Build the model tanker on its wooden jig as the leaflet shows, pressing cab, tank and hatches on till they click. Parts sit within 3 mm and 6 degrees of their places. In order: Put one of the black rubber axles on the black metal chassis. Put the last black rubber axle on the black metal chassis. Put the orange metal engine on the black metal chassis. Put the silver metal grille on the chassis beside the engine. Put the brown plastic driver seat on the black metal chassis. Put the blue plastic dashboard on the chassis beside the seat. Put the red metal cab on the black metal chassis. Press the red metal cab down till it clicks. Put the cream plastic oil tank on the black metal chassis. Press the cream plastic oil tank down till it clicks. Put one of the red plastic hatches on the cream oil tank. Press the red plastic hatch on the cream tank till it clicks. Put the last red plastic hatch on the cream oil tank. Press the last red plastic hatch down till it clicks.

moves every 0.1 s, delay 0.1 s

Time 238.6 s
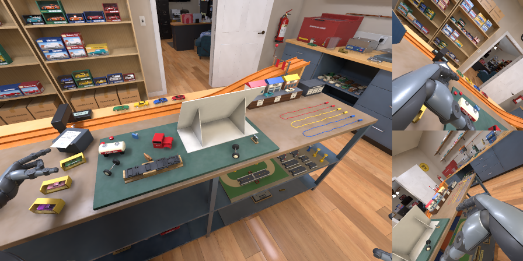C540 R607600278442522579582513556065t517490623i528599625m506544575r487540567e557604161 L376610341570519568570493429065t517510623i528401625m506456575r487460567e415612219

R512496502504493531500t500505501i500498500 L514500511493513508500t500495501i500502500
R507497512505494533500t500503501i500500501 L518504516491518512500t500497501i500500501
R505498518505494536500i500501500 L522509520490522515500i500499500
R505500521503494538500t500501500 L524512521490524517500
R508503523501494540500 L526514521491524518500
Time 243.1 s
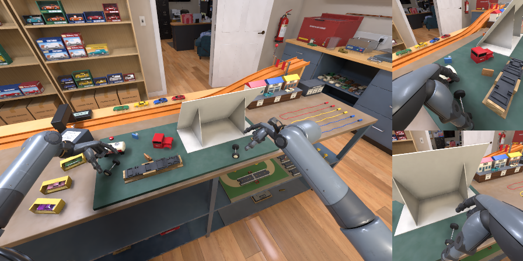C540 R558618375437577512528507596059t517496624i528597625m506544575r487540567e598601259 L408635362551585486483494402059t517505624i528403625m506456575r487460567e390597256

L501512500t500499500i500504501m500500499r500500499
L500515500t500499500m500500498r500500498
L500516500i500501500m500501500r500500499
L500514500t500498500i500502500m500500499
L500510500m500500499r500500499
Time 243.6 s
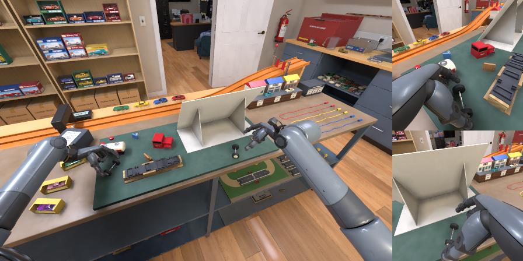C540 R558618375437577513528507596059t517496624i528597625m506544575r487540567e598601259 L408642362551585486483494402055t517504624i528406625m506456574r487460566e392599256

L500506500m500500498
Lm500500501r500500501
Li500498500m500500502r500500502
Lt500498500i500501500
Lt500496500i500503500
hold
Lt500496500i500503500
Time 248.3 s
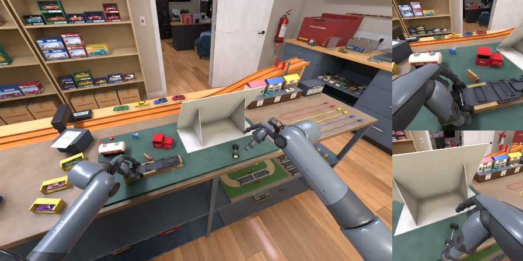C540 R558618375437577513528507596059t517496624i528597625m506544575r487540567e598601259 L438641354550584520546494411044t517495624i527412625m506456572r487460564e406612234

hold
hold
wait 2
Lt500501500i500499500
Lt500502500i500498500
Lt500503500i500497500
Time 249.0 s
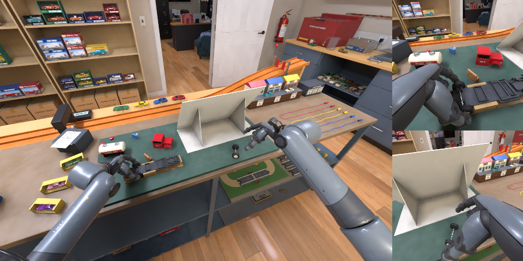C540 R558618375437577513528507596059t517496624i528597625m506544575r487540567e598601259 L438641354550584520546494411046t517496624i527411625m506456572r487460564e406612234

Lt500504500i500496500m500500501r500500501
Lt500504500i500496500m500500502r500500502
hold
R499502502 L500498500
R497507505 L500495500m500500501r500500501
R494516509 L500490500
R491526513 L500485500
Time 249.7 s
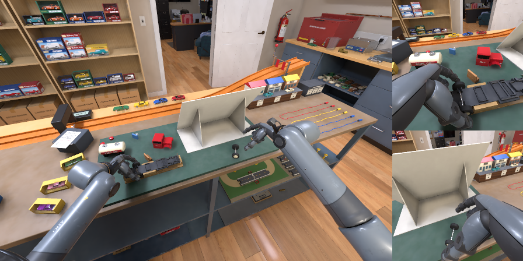C540 R557620377437577512528507596059t517496624i528597625m506544575r487540567e596601260 L438640354550584520546494411053t517501624i528407625m506456574r487460566e405611235

R489533515 L500484500
R490534514 L500488500
R493527511 L497486507503502502500
R496517506 L490479520508505507500
R499508502 L490474535513508512500
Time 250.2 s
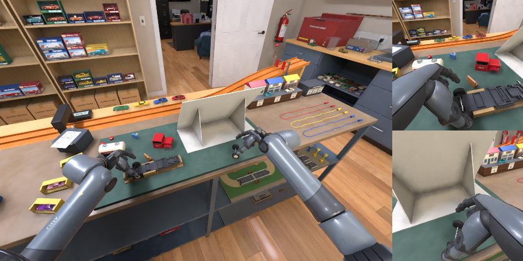C540 R553636384437577512528508596059t517496624i528597625m506544575r487540567e588603265 L437632356548585522544498410053t517501624i528407625m506456575r487460566e402610238

L499474547518510516500
R500501500 L510476555522512519500t500495500i499504500
L516477560524513522500t500490500i499510500e503502544
R501500500500500501500 L517480561524515523500t500489500i499511500
L514486561523518523500t500490500i499510500
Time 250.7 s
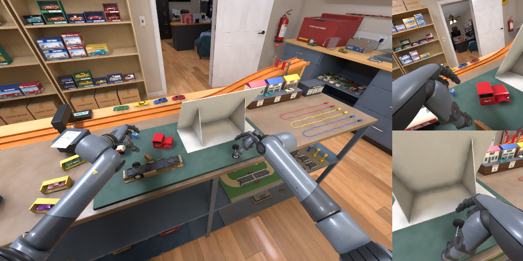C540 R553637384437577513528507596059t517496624i528597625m506544575r487540567e588603265 L438620381528586542522537410046t517496624i527411625m506456575r487460566e401610256

R500500500 L505494558520520522500t500499500i500500499m500500499r500500499
L494500553517520520500t500501500i500501500m500500501r500500501
L483500545515521519500t500499500i500502500
L476496536514522518500m500500501r500500501
L473490524513523519500t500497500
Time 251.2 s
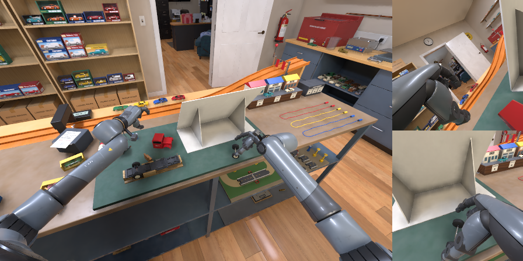C540 R553637384437576513528508596059t517496624i528597625m506544575r487540567e588603264 L438616412516576564471565430035t517490624i527419625m506456575r487460567e397597279

L474485512511525522500t500499500i500502500m500500499r500500499
L476486498507526525500i500501500e491440521
L476493485502526527500t500499500i500502500
L474504472497525526500i500499500
L467509464493522525500i500499500
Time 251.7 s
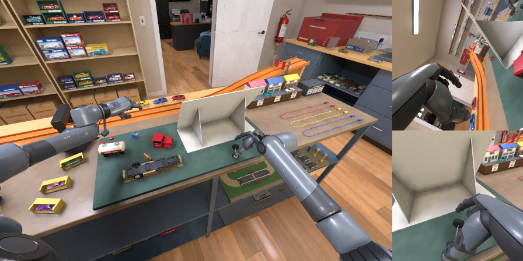C540 R553637384437576512528508596059t517496624i528597625m506544575r487540567e588603264 L423610415515572568416546470031t517487624i526422625m506456575r487460566e390562292

L462513461490518522500
L461513461489513518500
L470510469491509513500
L486505485
hold
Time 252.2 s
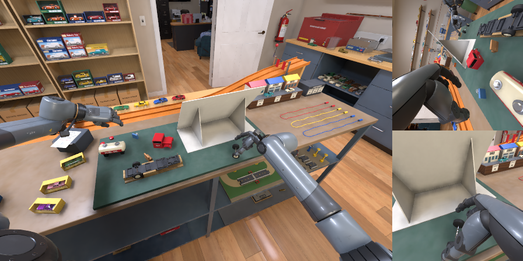C540 R553636384437576513528508596059t517496624i528597625m506544575r487540567e588603265 L405615397505584554401512489031t517487624i526421625m506456575r487460566e387552289

L501502500
hold
hold
R501502500
R501506500501501500500t500503500i500497500
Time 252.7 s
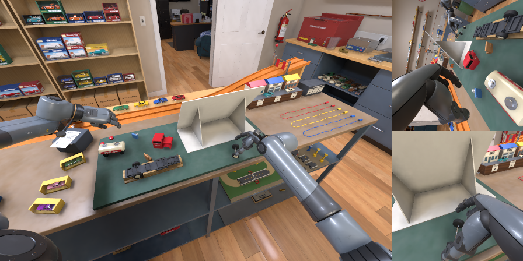C540 R553637384437576512528508596059t517496624i528597625m506544575r487540567e588603265 L405616396505585553401512490031t517487624i526421625m506456575r487460566e387552289

R501511501t500502501i500496501m500500499r500500499
R501514501500501500500t500502500m500500498r500500498
R501514500i500498500m500500499r500500499
R500511500i500498500r500500499
R500508500m500500499
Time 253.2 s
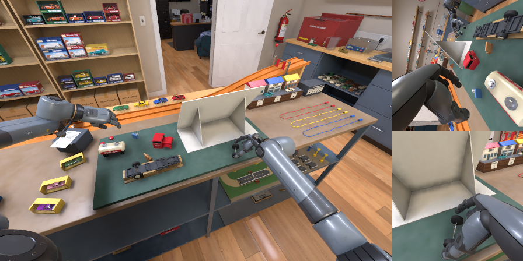C540 R553643384437576514529507595053t517498624i528593625m506544574r487540566e587604264 L405616396505585553401512490031t517487624i526421625m506456575r487460566e387552289

R500504500i500501500m500500501r500500501
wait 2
Rt500502500i500498500
Rt500504500i500496500
hold
Rt500504500i500496500
Rt500504500i500496500
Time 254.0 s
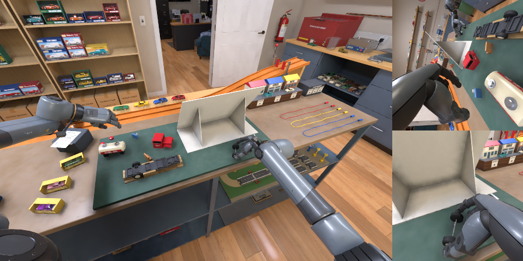C540 R553644384437576514529507595047t517503624i527589625m506544575r487540567e586604264 L405616396505585553401512490031t517487624i526421625m506456575r487460566e387552289

Rt499504500
Rt499499500i500501500
Rt500501500i500499500m500500499r500500499
Rm500500498r500500498
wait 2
R500498499m500500499
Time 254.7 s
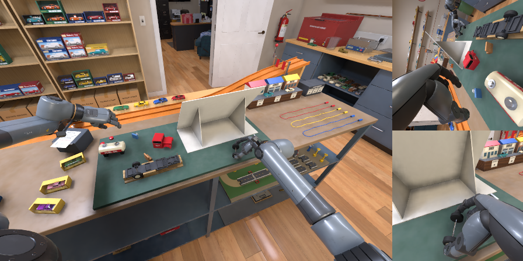C540 R553644384437576514529507595045t517504624i527588625m506544573r487540565e586604264 L405616396505585553401512490031t517487624i526421625m506456575r487460566e387552289

R499495499e504497500
R494488499500499500500
R487480498500497500500r500500499
R475474495500495500500
R465469493500493500500
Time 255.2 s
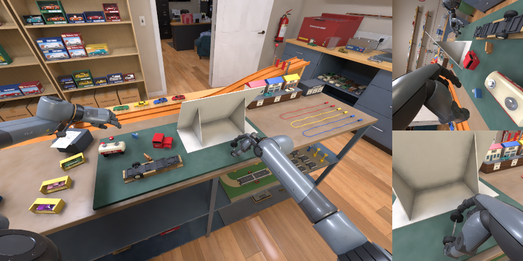C540 R547637383437576511526507596045t517504624i527588625m506544572r487540564e587603265 L405616396505585553401512490031t517487624i526421625m506456575r487460566e387552289

R455471491500490500500
R449476490500489500500t500501500
R445483489500489500500
R443488489500488500500
R442493489500488500500
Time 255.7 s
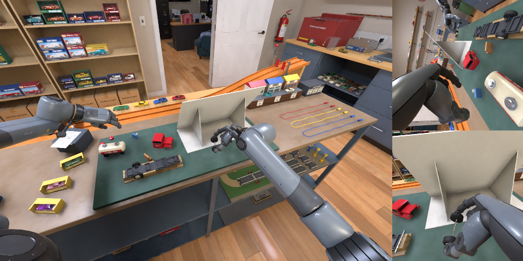C540 R520625378436577499506507600045t517504624i527588625m506544572r487540564e581602270 L405616396505585553401512490031t517487624i526421625m506456575r487460566e387552289

R443498489500488500500
R443503488500488500500i500498500e485489515
R444509488500488500500e492481519
R449516490500490501500e486485516
R456520492500491501500
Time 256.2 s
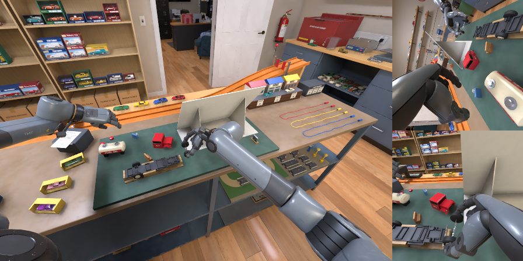C540 R489628372438577485485507599045t517504624i527587625m506544572r487540564e572596279 L405616396505585553401512490031t517487624i526421625m506456575r487460566e387552289

R465520493501493500500
R475518495501495500500t500502500
R486513497
R495508499500499500500
R499504500
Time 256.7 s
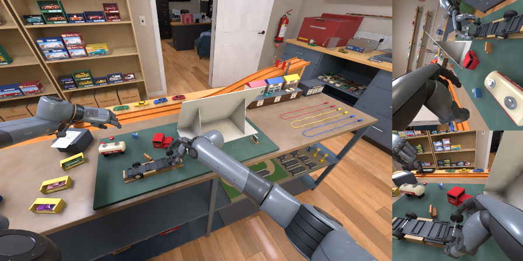C540 R477637369439577480476507597044t517505624i527587625m506544572r487540564e563596280 L405616396505585553401512490031t517487624i526421625m506456575r487460566e387552289

hold
hold
hold
R501500500
R501501500499501501500
R501503500
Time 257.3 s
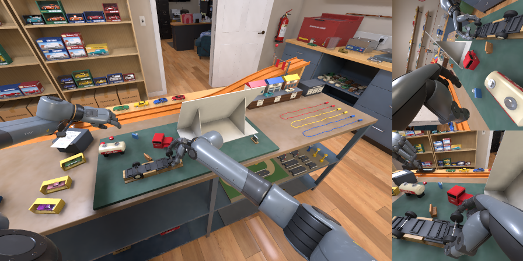C540 R477638370439576480477507597044t517505624i527587625m506544572r487540564e563596280 L405616396505585553401512490031t517487624i526421625m506456575r487460566e387552289

R501504500499501500500
R500505500
R500505500
R500506500
R501506500
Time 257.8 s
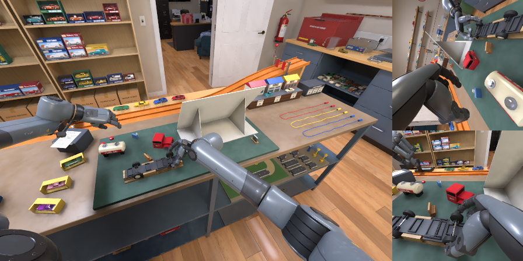C540 R477640370438576480478508597044t517505624i527587625m506544572r487540564e562596280 L405616396505585553401512490031t517487624i526421625m506456575r487460566e387552289

R500504499i500498500
R500502499
R500501500
hold
hold
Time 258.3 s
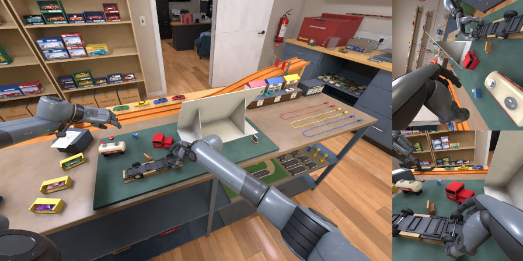C540 R477642370438576480478508597044t517505624i527587625m506544572r487540564e561597280 L405616396505585553401512490031t517487624i526421625m506456575r487460566e387552289

Ri500499500
Rt500501500
Rt500499500i500501500
Rt500498500i500502500
Rt500497500i500502500
Rt500497500i500503500
Rt500496500i500505500m500500501r500500501
Rm500500502r500500502
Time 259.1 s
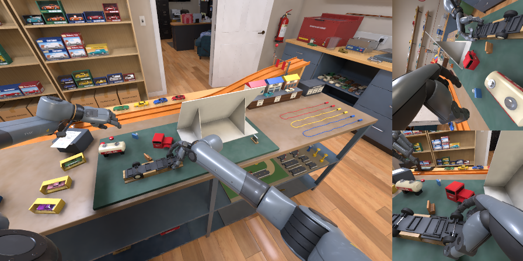C540 R477642370438576480478508597047t517502624i527589625m506544572r487540564e561597280 L405616396505585553401512490031t517487624i526421625m506456575r487460566e387552289

Ri500503500r500500502
Rt500499500r500500502
Rt500499500m500500501
R500497500
R500494499
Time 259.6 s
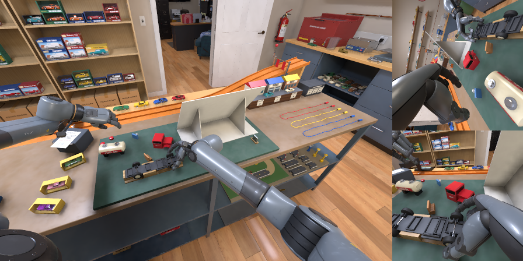C540 R477642370438576480478508597053t516499624i528594625m506544574r487540567e561597280 L405616396505585553401512490031t517487624i526421625m506456575r487460566e387552289

R501489499
R504485498t501502500i500498500
R511480494500502500500t500508500i499492500
R520476489500503501500t500512500i499489500
R533475482500504501500t500511500i499489500
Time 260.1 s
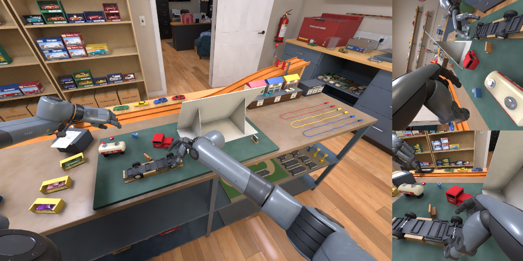C540 R480634368438576481480508598045t517504624i527588625m506544575r487540567e569598278 L405616396505585553401512490031t517487624i526421625m506456575r487460566e388552289

R543477476499504500500t500501500i500499500e546507479
R549479472499505500500t500501500i500499500m500500499r500500499
R552481471499506501500t500502500i500496500m500499500r500501500
R553485470498506501500t500502500r500500501
R554486469498505501500t500503500m500500501r500500501
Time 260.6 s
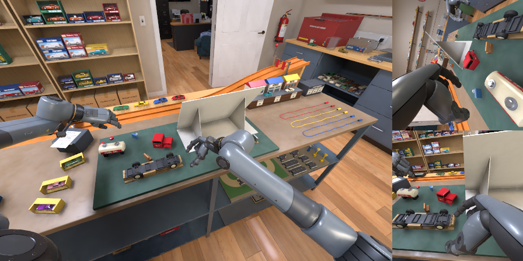C540 R504622354436576488490508599034t517511624i527580625m506544575r487541566e593602262 L405616396505585553401512490031t517487624i526421625m506456575r487460566e387552289

R554487469499505501500t500501500i500498500m500501500r500500499
R554488470499506501500t500501500m500500499r500500498
R555489470498506500500t500502500i500501500m500501500r500499500
R555491469498505500500i500501500m500500501r500500501
R555492469499505501500m500500501
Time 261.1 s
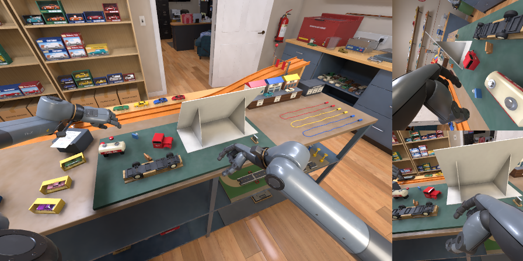C540 R534615338434575494501509600031t517514624i526578625m506544575r487540566e611599237 L405616396505585553401512490031t517487624i526421625m506456575r487460566e387552289

R555492470499506501500
R556493470499506501500
R556495469499506501500
R556496469499506501500
R555497469499506501500
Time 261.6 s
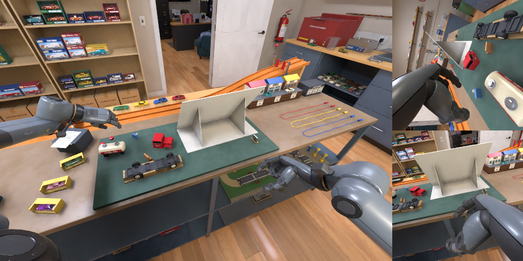C540 R563611321433574501513510599030t517514624i526578625m506544575r487540567e621586208 L405616396505585553401512490031t517487624i526421625m506456575r487460566e387552289

R555498470499506501500
R556499470499507501500
R554502471499506500500
R550505473499505500500
R542506478499505501500
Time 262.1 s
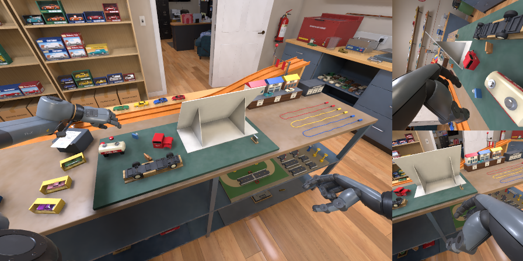C540 R592611305433574508524511597030t517514624i526578625m506544575r487540567e617579186 L405616396505585553401512490031t517487624i526421625m506456575r487460566e387552289

R532507483499504501500
R521506490
R511505495500501500500
R504503498
hold
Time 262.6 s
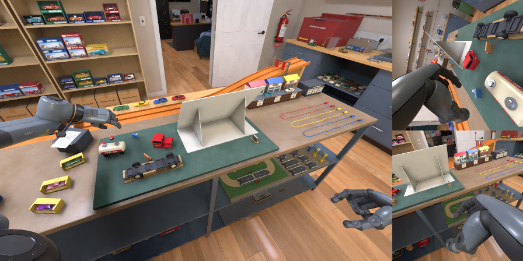C540 R604613299433573511528512595030t517514624i526578625m506544575r487540567e614581181 L405616396505585553401512490031t517487624i526421625m506456575r487460566e387552289

hold
B501500499
B507500492
B520500478
R502501502 L502501502 B534499461
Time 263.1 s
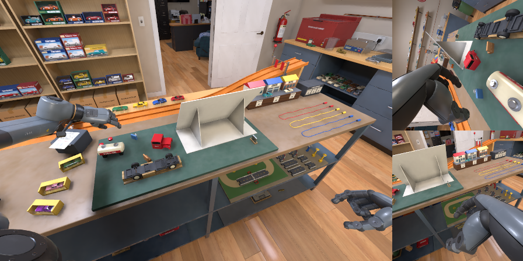C540 R604613299433573511528511595030t517514624i526578625m506544575r487540567e615581183 L405615397505584554401513490031t517487624i526421625m506456574r487460566e388552291

R504503504 L505503506 B546498447
B554497438
L504501503 B559496434
B561496434
B559496438
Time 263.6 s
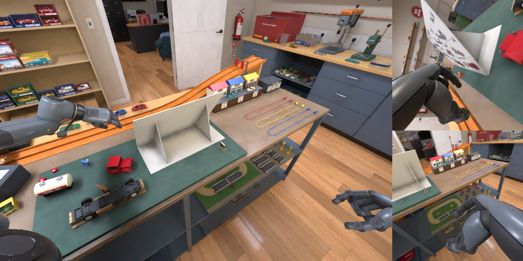C540 R604614298433573511528512595030t517514624i526578625m506544575r487540567e614581180 L406616397505585553401512490031t517487624i526421625m506456574r487460566e388552289

B553497445
B543498454
L499499498500500500500 B531499467
L497497495 B518499481
R497497496
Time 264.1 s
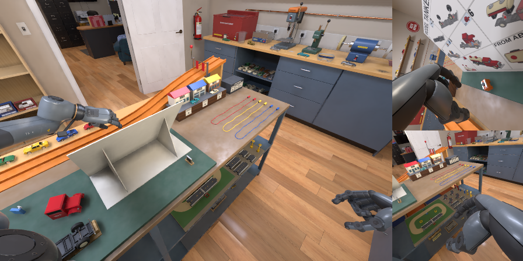C540 R604614298432573510528512595030t517514624i526578625m506544575r487540567e613581180 L405616396505585552401512490031t517486624i526421625m506456574r487460566e387552288

L496497495
L497499497
hold
hold
hold
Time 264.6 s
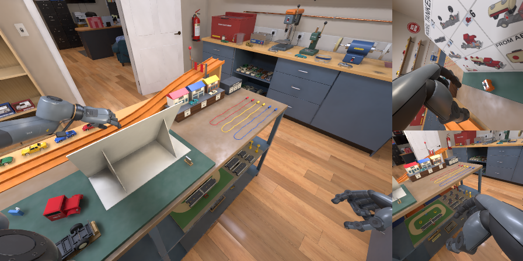C540 R604613299433573511528512595030t517514624i526578625m506544575r487540567e614581181 L405616396505585553401512490031t517487624i526421625m506456574r487460566e388552289

hold
hold
hold
hold
L504503501500501500500
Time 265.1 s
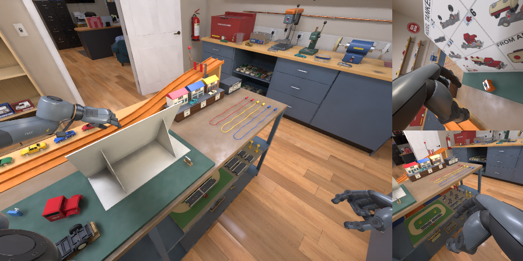C540 R604613299433573511528512595030t517514624i526578625m506544575r487540567e614581181 L405616396505585553401512490031t517487624i526421625m506456574r487460566e387552289

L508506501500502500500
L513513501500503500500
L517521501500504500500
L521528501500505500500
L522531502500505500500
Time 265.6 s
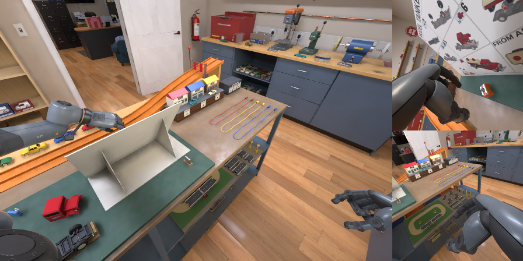C540 R604613299433573511528512595030t517514624i526578625m506544575r487540567e614581181 L413625397508585552401512496031t517486624i526421625m506456574r487460566e389558292

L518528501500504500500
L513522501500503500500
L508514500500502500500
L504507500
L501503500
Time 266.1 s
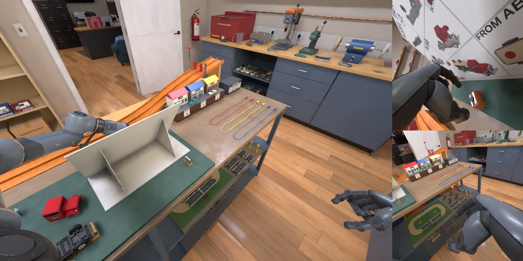C540 R604613299433573511528512595030t517514624i526578625m506544575r487540567e614581181 L419635397511585552401512501031t517487624i526421625m506456574r487460566e392564295

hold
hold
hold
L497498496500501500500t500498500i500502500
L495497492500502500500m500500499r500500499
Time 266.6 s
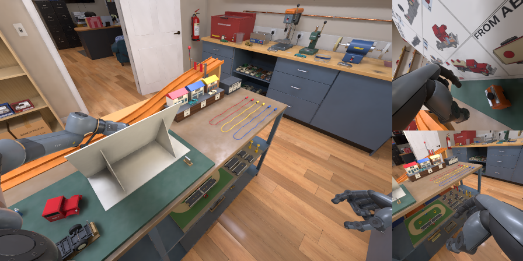C540 R604613299433573511528512595030t517514624i526578625m506544575r487540567e614581181 L419635397511585552401512501031t517486624i526421625m506456574r487460566e392564295

L491497486500504500500m500500501r500500501
L488498481500505500500m500500501r500500501
L486499480500505500500
L487501481500505500500
L491502487
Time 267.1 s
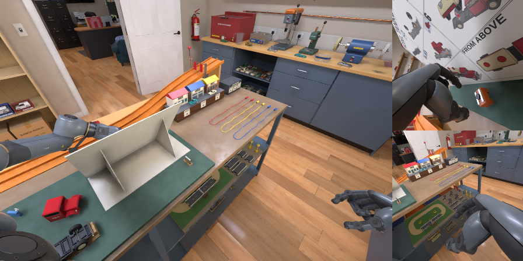C540 R604613299433573511528512595030t517514624i526578625m506544575r487540567e614581181 L413635388515585551401512510028t517485624i526423625m506456575r487460567e388561290

L496502493500502500500
L498501497
hold
hold
hold
L500503499499499500500t500498500i500503500
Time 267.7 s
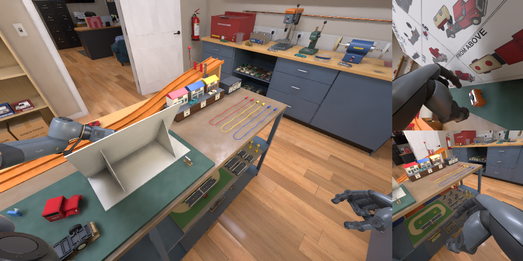C540 R604613299433573511528512595030t517514624i526578625m506544575r487540567e614581181 L411635386516585551401512511028t517485624i526423625m506456575r487460567e387560289

L499506498t500493499i499507499m500500498r500500498
L499510497t500499500i500501500m500500499r500500499
L499513498i500498500m500500501r500500501
L499514499m500500501r500500501
L500513499
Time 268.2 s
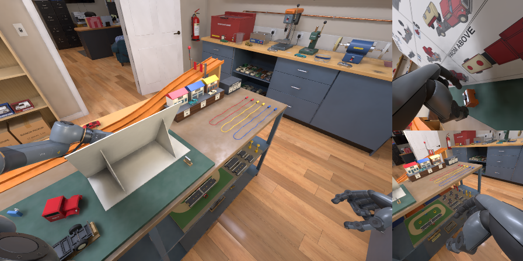C540 R604613299433573511528512595030t517514624i526578625m506544575r487540567e614581181 L411641385516585550401512511026t517483624i526425625m506456575r487460567e388563289

L500509500
L500505500
hold
L500500500
Lt500496500i500503500
Lt500494500i500505500
Lt500494500
